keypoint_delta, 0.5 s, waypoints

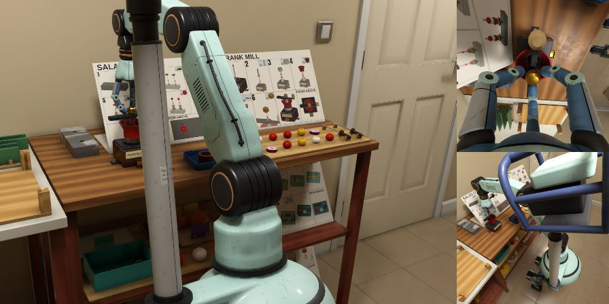R -274 430 1429, 0 100 1, 9 1 -100, 31, tips 0 -24 146, 20 12 146, -20 12 147. Base. Camera 600, 1 37 93, 100 -4 0

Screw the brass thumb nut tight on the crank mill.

R500500500495500473505500527t500514496i484491494m517490493 B500500500
